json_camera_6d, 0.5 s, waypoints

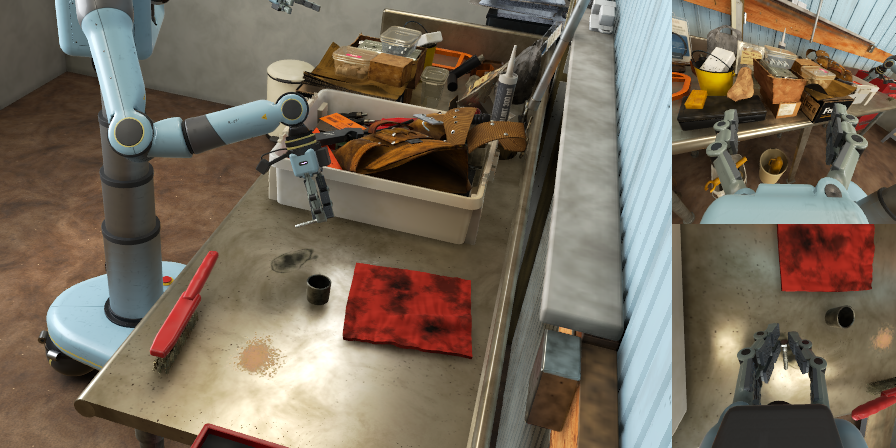R -28 -14 1559, 27 95 19, -14 23 -96, 11. L -95 -686 2396, 70 49 -52, -66 16 -73, 104. Camera 931, 8 -83 -55
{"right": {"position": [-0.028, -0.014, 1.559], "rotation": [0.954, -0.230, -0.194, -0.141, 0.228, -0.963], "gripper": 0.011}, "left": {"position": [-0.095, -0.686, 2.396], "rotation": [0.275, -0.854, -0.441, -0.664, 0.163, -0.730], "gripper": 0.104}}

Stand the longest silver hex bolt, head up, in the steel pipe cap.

{"right": {"position": [-0.018, 0.012, 1.460], "rotation": [0.621, -0.524, -0.583, -0.545, 0.245, -0.802], "gripper": 0.000}, "left": {"position": [-0.095, -0.686, 2.396], "rotation": [0.275, -0.854, -0.441, -0.663, 0.163, -0.730], "gripper": 0.104}}
